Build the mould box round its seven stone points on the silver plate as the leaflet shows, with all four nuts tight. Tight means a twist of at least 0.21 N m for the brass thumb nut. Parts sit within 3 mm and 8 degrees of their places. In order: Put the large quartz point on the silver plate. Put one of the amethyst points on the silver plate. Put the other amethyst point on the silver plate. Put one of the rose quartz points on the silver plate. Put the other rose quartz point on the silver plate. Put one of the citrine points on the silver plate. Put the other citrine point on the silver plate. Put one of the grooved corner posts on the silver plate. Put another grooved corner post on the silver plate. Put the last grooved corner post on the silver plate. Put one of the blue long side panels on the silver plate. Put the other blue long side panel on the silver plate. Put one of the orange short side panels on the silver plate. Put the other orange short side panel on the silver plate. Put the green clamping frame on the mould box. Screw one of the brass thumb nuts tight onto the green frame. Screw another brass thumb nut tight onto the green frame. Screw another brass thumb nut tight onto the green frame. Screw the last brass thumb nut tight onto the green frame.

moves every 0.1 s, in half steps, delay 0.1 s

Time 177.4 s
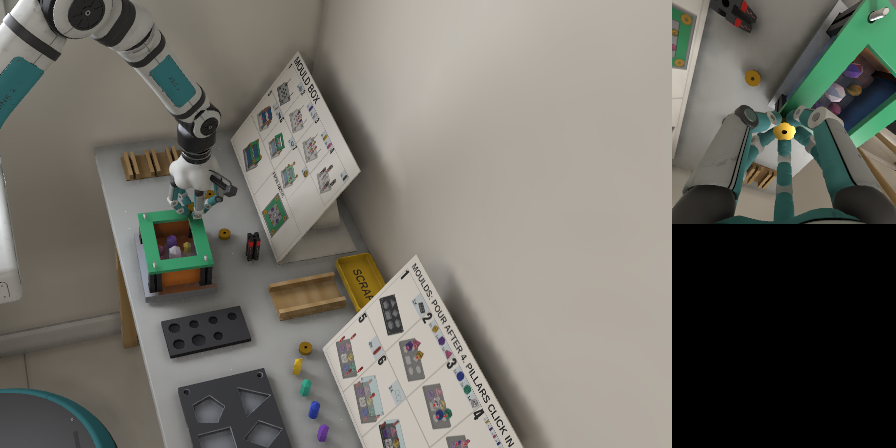C547 R472808540500600500401500513022t500482647i518494647m512516646r490515646l482495647e429662499

R498500499500604500500
R498500499500604500500
R498500499500606500500
R498500499500606500500
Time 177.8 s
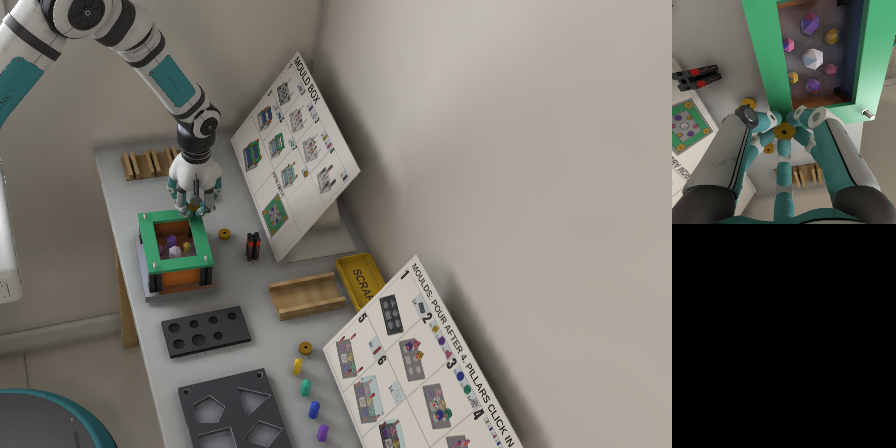C547 R472808540500600500447500584022t500481647i518495647m511516646r489515646l482494647e429662499

R498500499500604500500
R498500499500604500500
R498500499500604500500
R498500499500604500500
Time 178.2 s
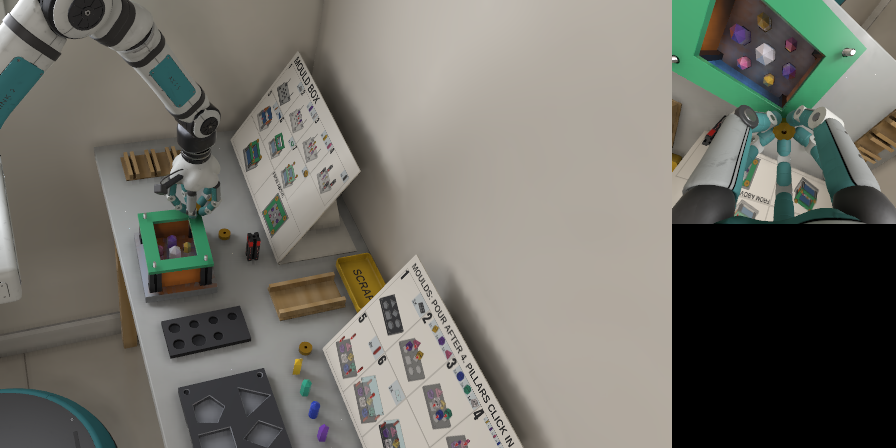C547 R472808540500600500511500599022t500481647i518495647m511516646r489515646l482494647e429662499

R498498499501604498500
R498498499501604498500
R498498499502606501500
R499498497502606501500
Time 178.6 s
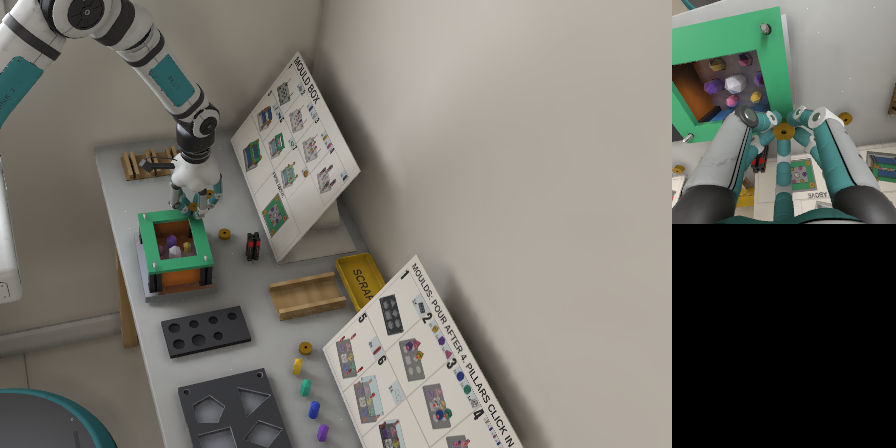C547 R472808540500600500578500563022t500482647i517495646m511516646r489515646l482494647e429662499

R499498497500604500500
R498498499500602500500
R498498499500602500500
R499498497500604500500
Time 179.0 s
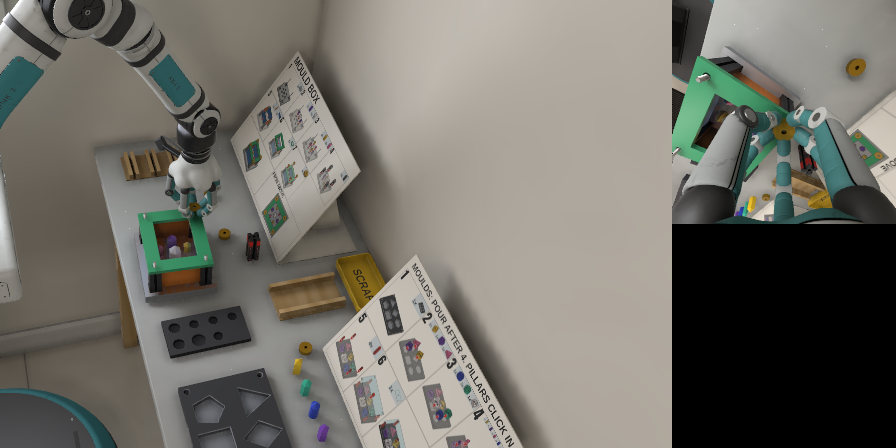C547 R472808540500600500600500490022t500482647i517495646m511516646r489515646l482494647e429662499

R499498497501604498500
R499498497501604498500
R499498497500602500500
R499498497500602500500i486503492m492487492r507489493l513507492
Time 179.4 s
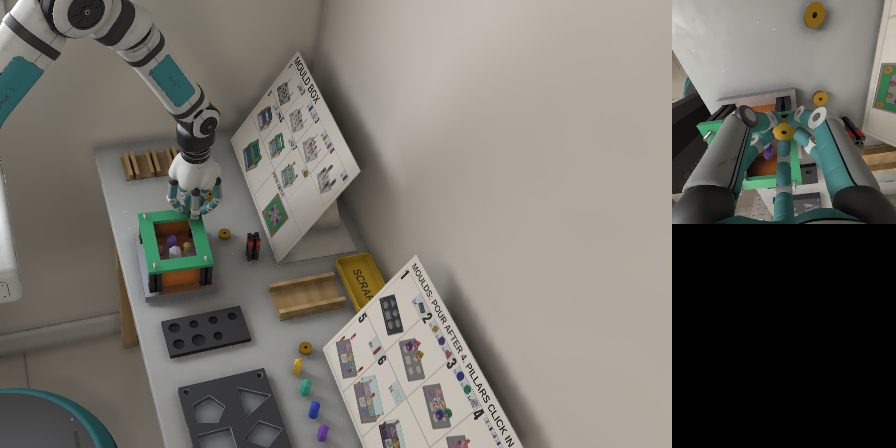C547 R472808540500600500556500417022t500482647i517495647m511516646r489515646l482494647e429662499

R499498497500602500500
R499498497501604498500
R499498497501604498500
R499496497500602500500
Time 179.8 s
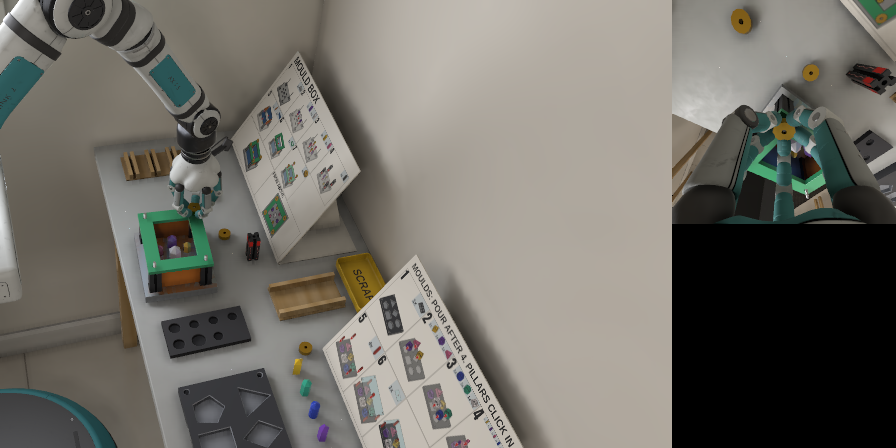C547 R472808540500600500491500400022t500482647i517494646m512516646r489515646l482495647e429662499

R499496497500586500500
R499498497500548500500
hold
Rm490488492l513505493
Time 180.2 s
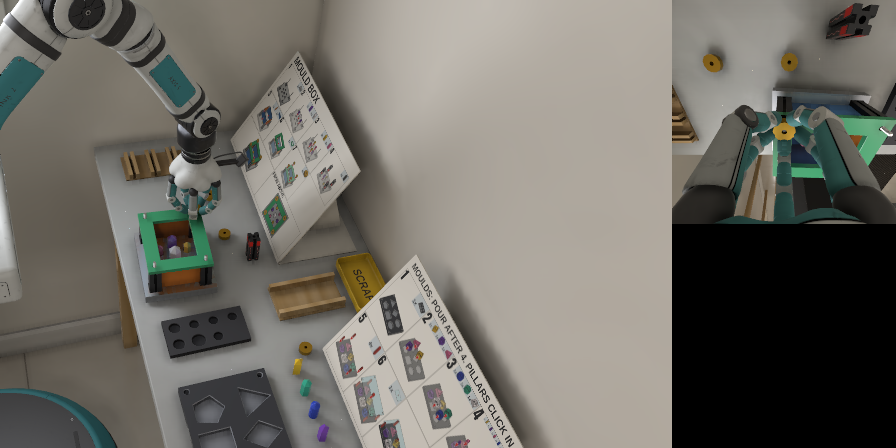C547 R472808540500600500445500417022t500482647i517494646m512516646r489515646l482495647e429662499

hold
Rt500506497i492503496m494493496r504493496l508503496
Rt500501499i499500499m499498499r501499499l501501499
R498498499500496500500t500499500i501500500m501500500r500501500l499500500
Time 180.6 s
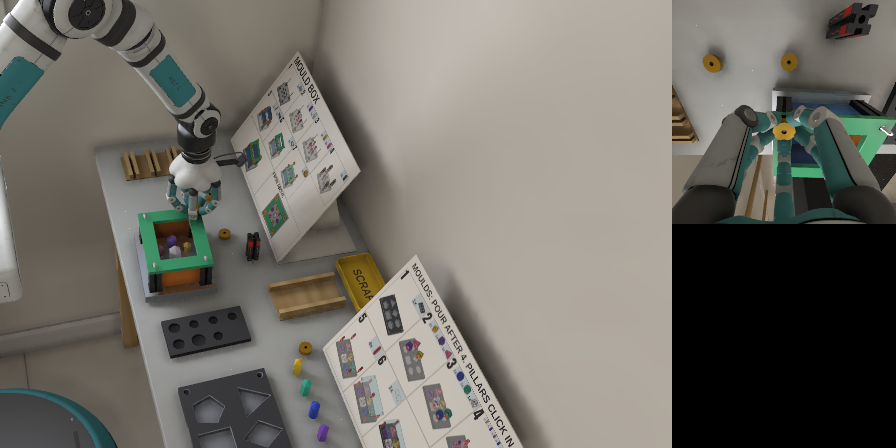C547 R472808540500600500445500417023t500481647i518495647m512516647r489515646l482494647e429662499

R498498499500486500500m501500500
R499498497500466500500t500499500m501500500r499501500l499500500
R499498497500434500500t500499500i500499500m501500500
R499498497502408501500t500496499i503498499m502503499r498503499l496500499
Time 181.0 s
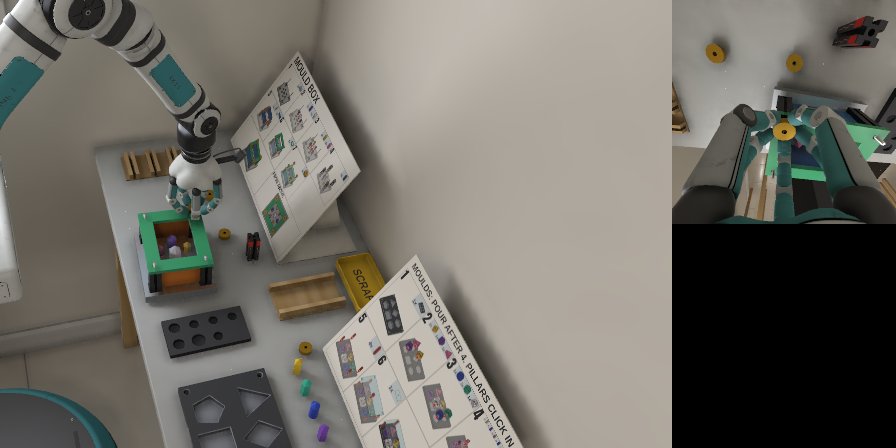C547 R472808540500600499462499408026t500480647i520495647m513517647r488517647l480493647e429662499

R499498497502398501500t500495499i505497499r497505499l495499499
R499498497500396500500t500496500r497505500
R499498497500396500500r498502500l498499500
R498498499500398500500i501500501r499500501
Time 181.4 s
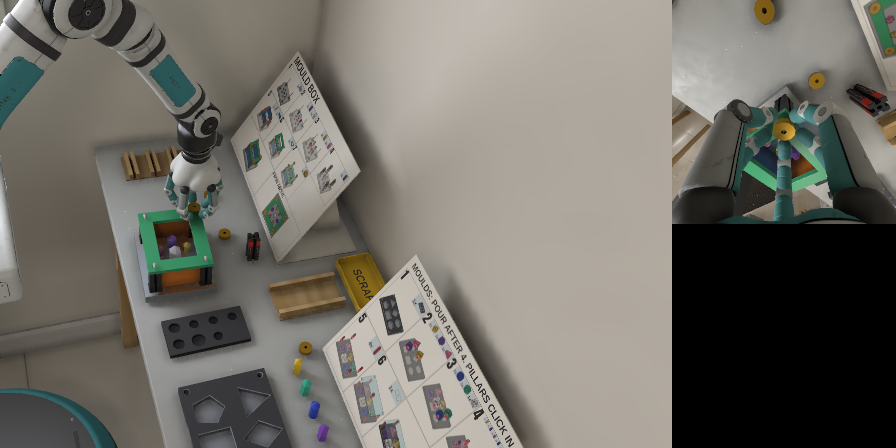C547 R472808540500600499537499407035t500475646i524492646m515520646r485521646l476493646e429662499

R499498497502398501500
R497498496502396501500
R499498497500396500500
R499498497500396500500
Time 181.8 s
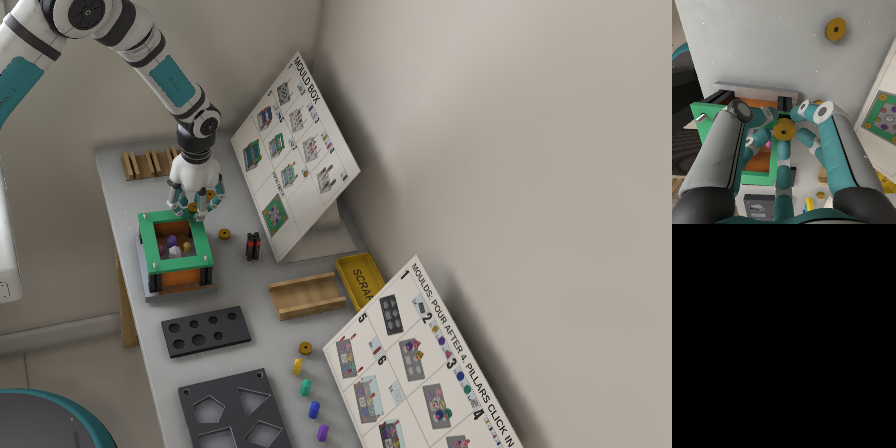C547 R472808540500600500591500459035t500475647i524492647m515520646r484521647l476493646e429662499

R499498497500396500500
R499498497500398500500
R498498499500398500500
R498498499502396501500
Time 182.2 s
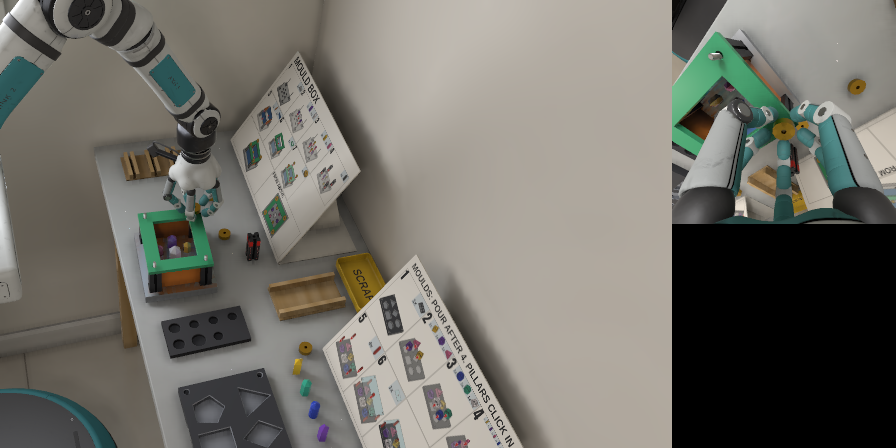C547 R472808540500600500594500535035t500475647i524492647m515520646r484521647l476493646e429662499

R499498497502396501500
R500498496500398500500
R499498497500396500500
R498498499500396500500
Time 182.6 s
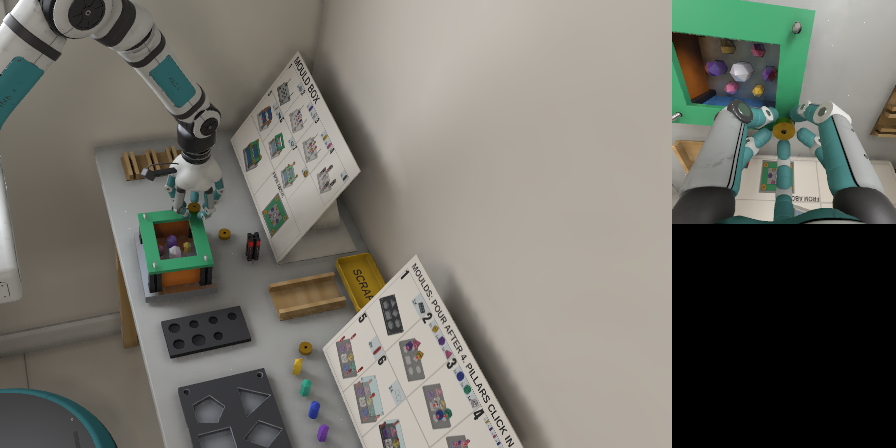C547 R472808540500600500542500591035t500475647i524492647m515520646r484521647l476493646e429662499

R499498497501398498500
R499498497501398498500
R499498497500396500500
R498498499500396500500
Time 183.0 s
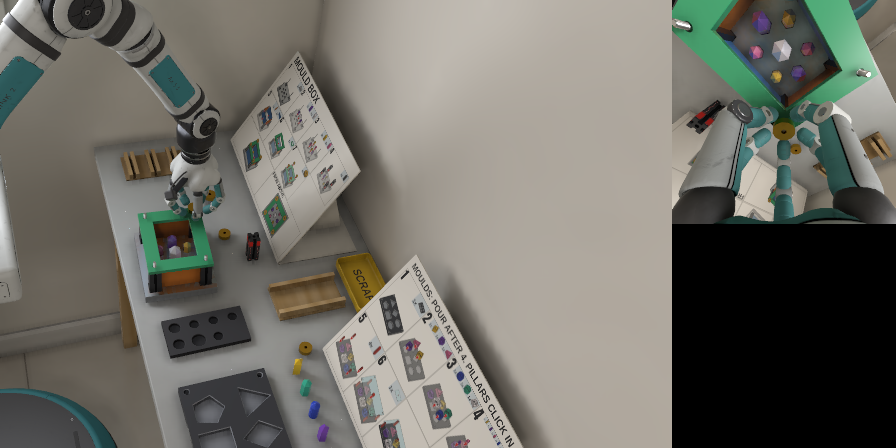C547 R472808540500600500466500594035t500475647i524492647m515520646r484521647l476493646e429662499

R499498497500396500500
R499496497500396500500
R499498497500398500500
R499498497500398500500
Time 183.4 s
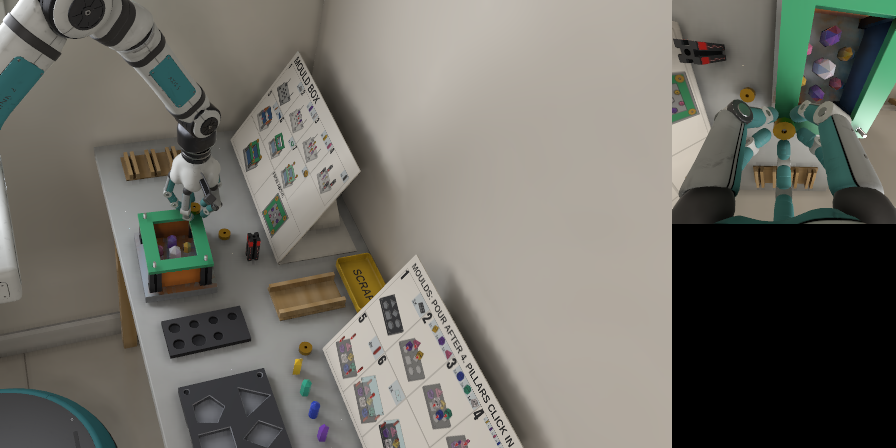C547 R472808540500600500409500542035t500475647i524492647m515520646r484521647l476493646e429662499

R499498497500396500500
R499498497500396500500
R496498498500402500500
R496498498502436501500
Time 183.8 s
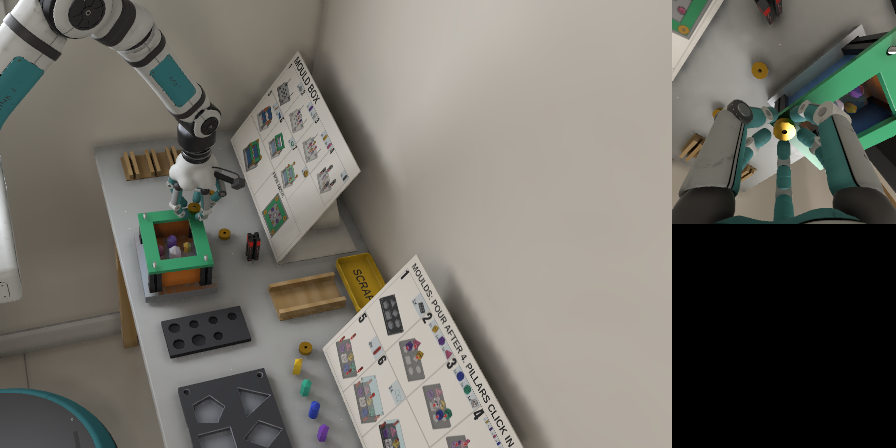C547 R472808540500600499409500459035t500475647i524492647m515520646r485521647l476493646e429662499

R499498497502476501500
hold
hold
Rt500501500i498500500r501499500
Rt500505500i495502500m498497501r503496500l504501501
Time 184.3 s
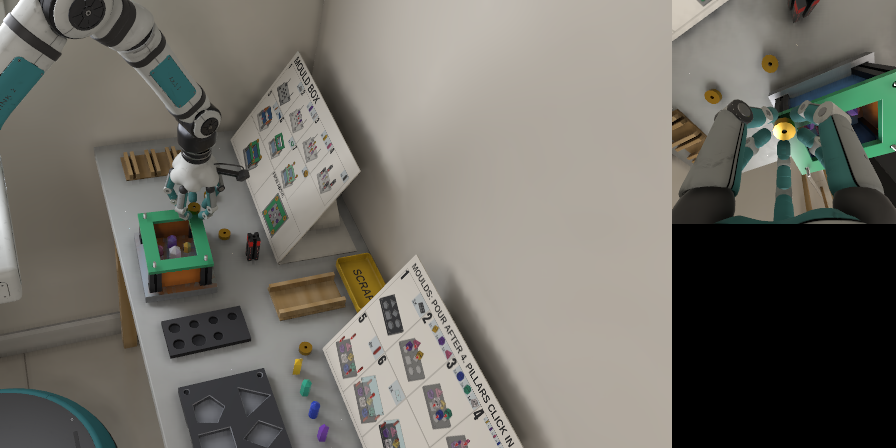C547 R472808540499600500414499450035t500475647i524492647m515520646r485521647l476493646e429662499

R499498497501504498500i494502500
R499498497501508498500t500505500i494502500m497496500r503496500l505501500
R499496497500522500500t500505500i494502500m496495500r504496500l506502500
R498498499500542500500t500505500i499500499m496495500r503496500l506502500
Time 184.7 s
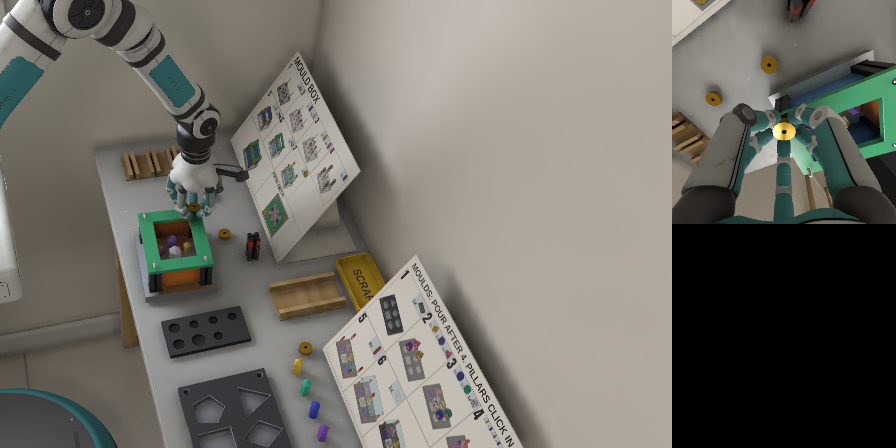C547 R472808540500600500411500454026t500480647i520494648m513517647r487517647l480494647e429662499

R498498499500570500500t500500499m498498500r502497500l501500500
R497498496500594500500t500504497i491503495m496495496r503494496l506501496
R499500497500604500500t500508496i486505493m492491493r506491494l511502493
R499498497500606500500t500511494i483506491m490489491r508488491l515504491
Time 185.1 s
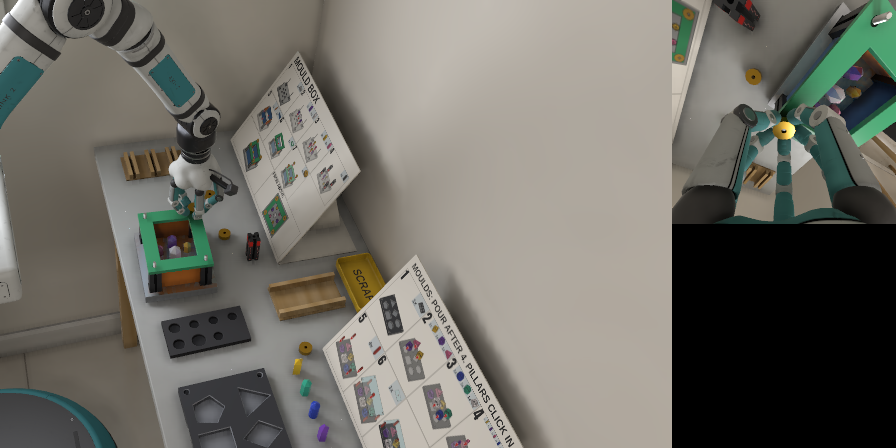C547 R472808540500600500402500519022t500481646i518494647m512515647r489515647l481494647e429662499

R499498497500608500500t500510495i485505493r508489493
R498498499500608500500m491490493
R498496499500606500500l515503492
R499496497500606500500
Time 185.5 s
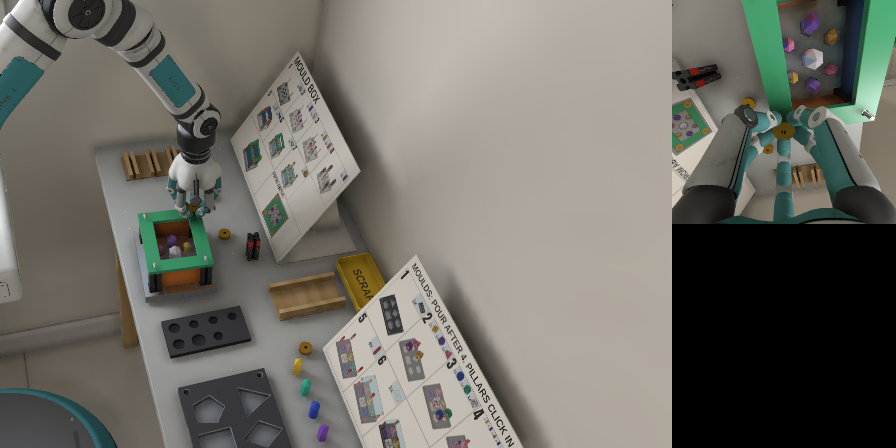C547 R472808540500600500438500578021t500481646i518494647m512514646r489515646l481495647e429662499

R499496497500606500500
R499496497500608500500
R499496497501608498500
R498496499501606498500
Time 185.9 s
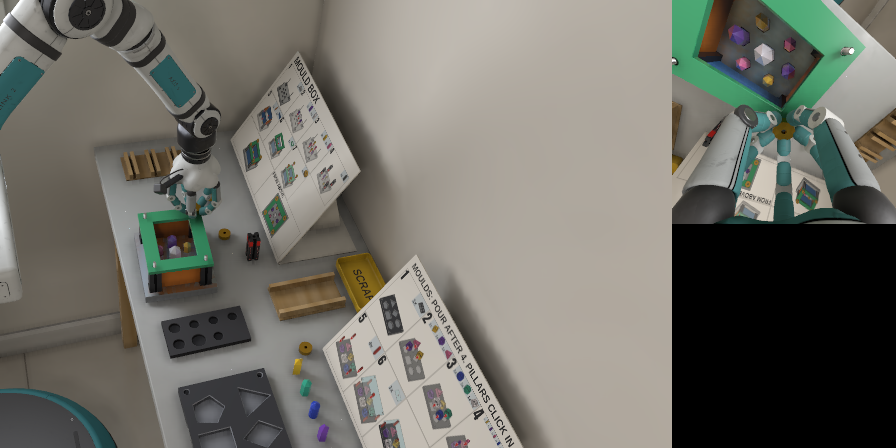C547 R472808540500600500514500599021t500481646i518494647m512515646r489515646l481495647e429662499

R498496499500606500500
R499496497502606501500i485503492l515502492
R499496497500606500500
R499496497500608500500
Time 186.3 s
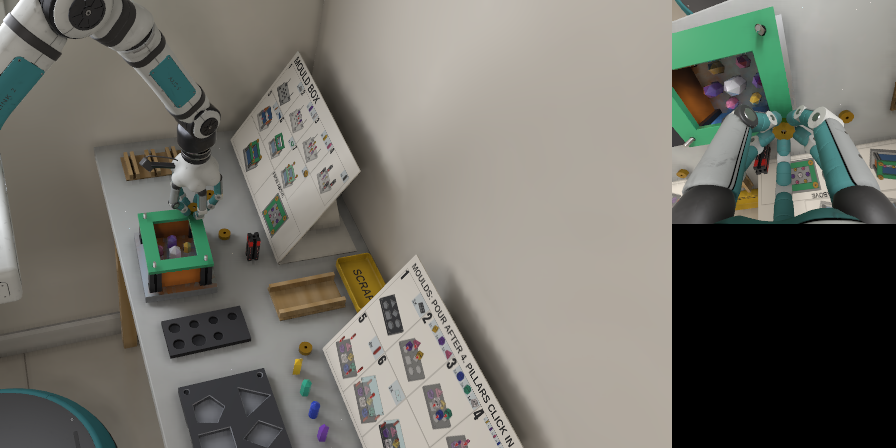C547 R472808540500600500580500559021t500481646i518494647m511515646r489515646l481495647e429662499

R498496499501608498500
R498496499501606498500
R499496497500606500500
R499496497500608500500
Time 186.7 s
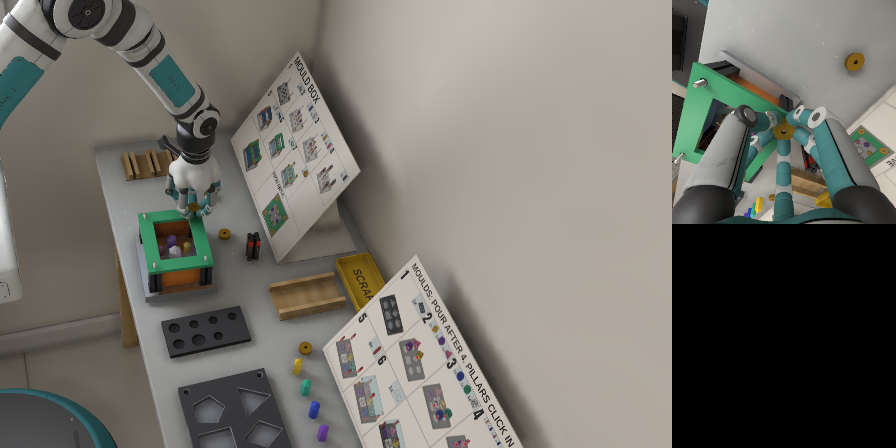C547 R472808540500600500596500473021t500481646i518494647m511515646r489515647l481494647e429662499

R498496499500608500500
R498496499500606500500
R499496497500606500500
R498496499501606498500
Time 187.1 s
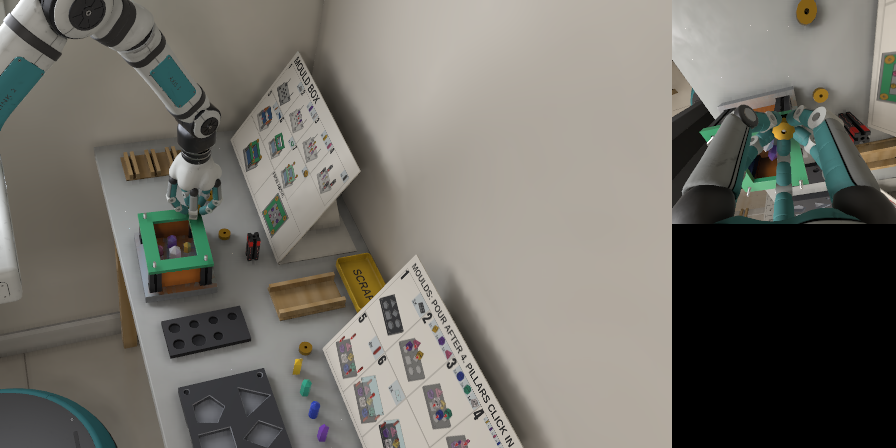C547 R472808540500600500556500417021t500482646i518494647m511515646r489515647l481494647e429662499

R498496499501608498500i485502493m490491493l515501492
R498496499500608500500
R498496499500606500500
R498496499500598500500
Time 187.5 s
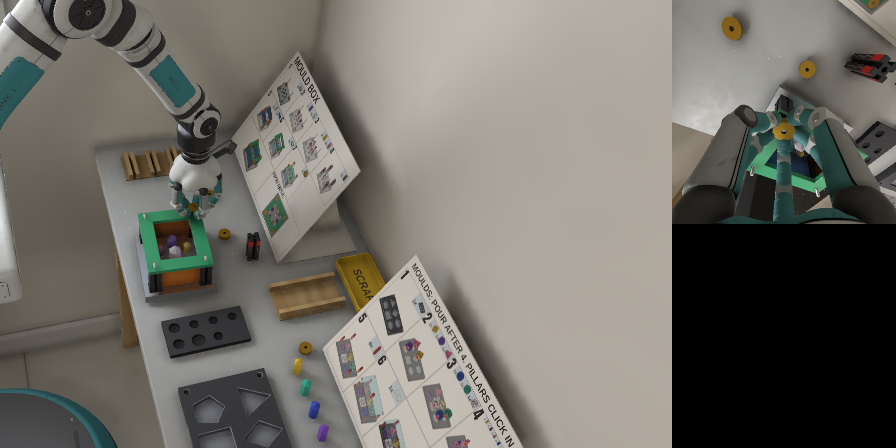C547 R472808540500600500479500402021t500482646i518494647m511515646r489515647l481494647e429662499

R498496499500562500500
R498496499500522500500
hold
hold
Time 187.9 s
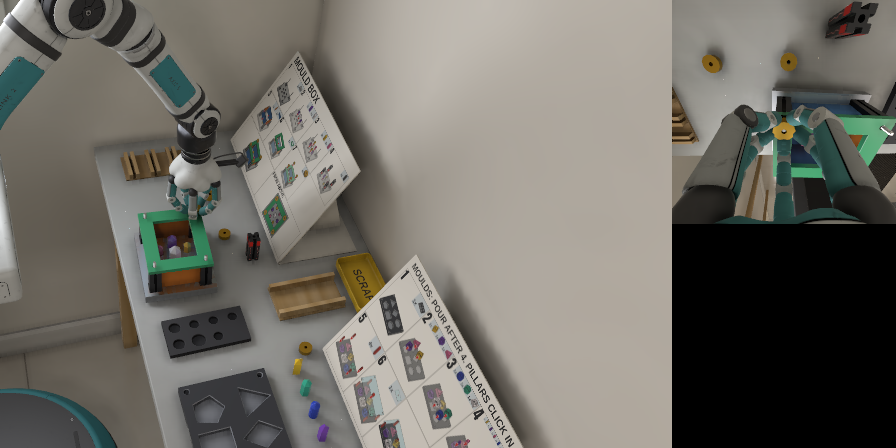C547 R472808540500600499444499417022t500482646i518494647m511515646r489515647l482494647e429662499

Rt500505498i492501497m495495497r504494497l508501497
R498496499502496501500t500501500i499500500m500499500r500499500l501500500
R498496499502488501500t500499500i501500500m500501500r500501500l499500500
R499496497500474500500r500501500
R499498497500444500500t500499499i500499499m500501499r500501499l499500499
R499498497500412500500t500499499i500499499r500501499l499499499
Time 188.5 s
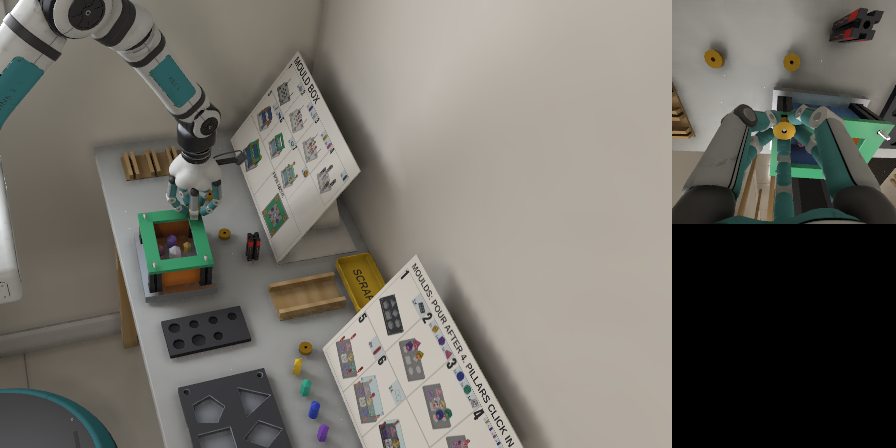C547 R472808540500600500453500412025t500480647i520495648m512517647r488516647l480494647e429662499

R499498497500398500500t500495500i504497499m503503499r497504499l495498500
R499498497500396500500t500494500i505498499m504504499r497505499l496498500
R499498497502398501500t500496500m504504500r498503500
R499498497502398501500i502500500m501502500
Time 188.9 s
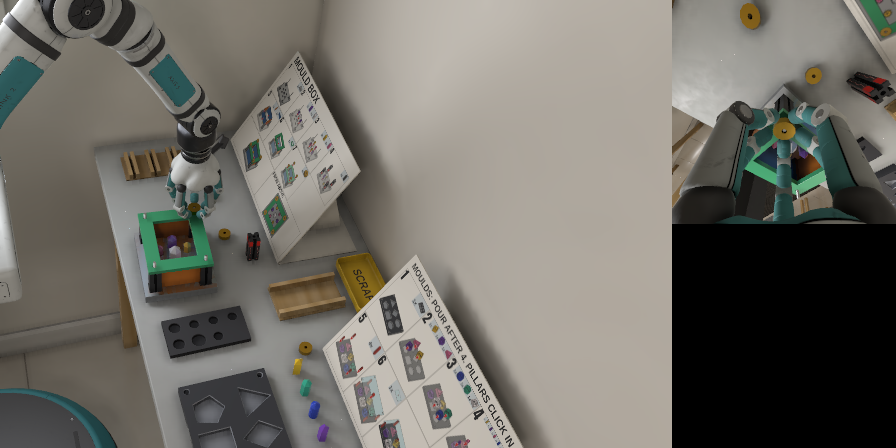C547 R472808540500600499522499402032t500476646i522492647m514519646r486519646l477492646e429662499

R499498497500396500500
R497498496500396500500
R496498498500396500500
R499498497500396500500
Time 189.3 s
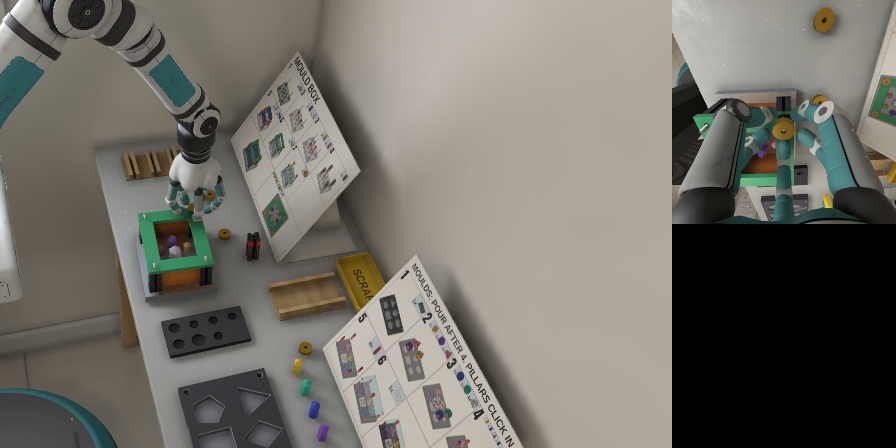C547 R472808540500600500584500446036t500474646i525492647m515521646r485521646l476492646e429662499

R499498497500398500500
R499498497500398500500
R499498497500396500500
R499498497500396500500
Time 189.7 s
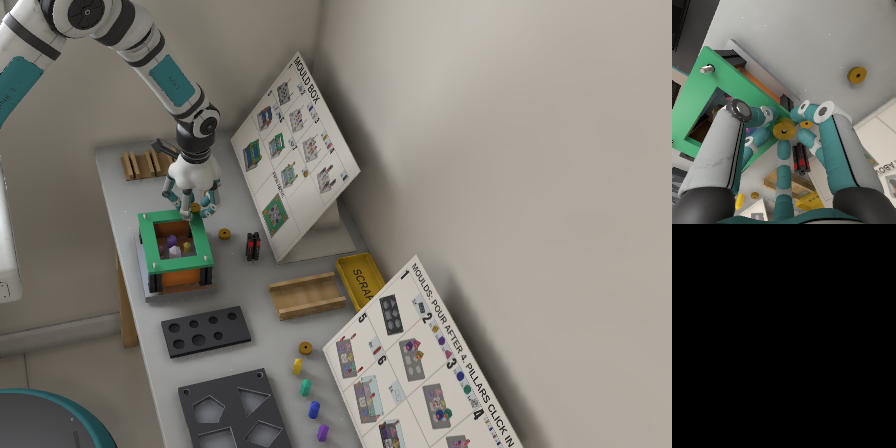C547 R472808540500600500596500530036t500474646i525492647m515521646r485521646l476492646e429662499

R499498497500398500500
R499498497500398500500
R498498499500396500500
R498498499500396500500
